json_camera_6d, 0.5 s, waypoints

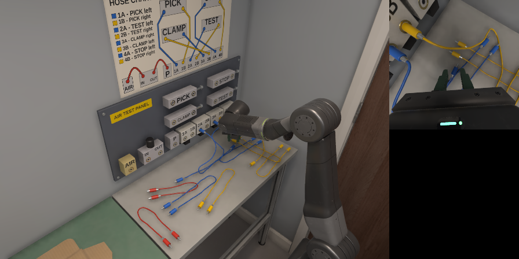R 183 44 1237, 5 51 86, 99 7 -11, 30. Base. Camera 804, 0 -82 -57
{"arm": {"position": [0.183, 0.044, 1.237], "rotation": [0.116, -0.855, 0.505, 0.992, 0.072, -0.105], "gripper": 0.030}, "base": [0.000, 0.000, 0.000]}

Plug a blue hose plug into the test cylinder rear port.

{"arm": {"position": [0.181, 0.044, 1.239], "rotation": [0.122, -0.782, 0.611, 0.992, 0.074, -0.104], "gripper": 0.030}, "base": [0.000, 0.000, 0.000]}
